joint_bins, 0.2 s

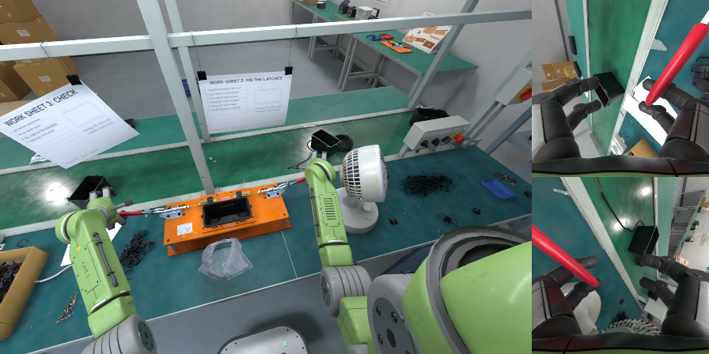R joints 12 -17 63 57 3 -65 36, 647 -372 907, 68 -36 -64, 57 -30 77, 57, tips 18 -37 136, 18 36 136, -18 36 136, -18 -36 136. L joints 23 -12 58 58 26 -64 7, 651 409 907, 74 19 -64, -62 -15 -77, 56, tips 18 36 136, 18 -36 135, -18 -36 136, -18 35 136. Torso joints 697. Base. Head -14 49. Camera 110 -19 1541, 64 -16 -75, -25 -97 0

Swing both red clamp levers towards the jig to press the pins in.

129 125 138 133 144 118 114 112 128 128 128 128 128 128 128 128 128 128 128 128 126 126 137 132 131 115 133 111 128 128 128 128 128 128 128 128 128 128 128 128 128 128 128 128 128 128
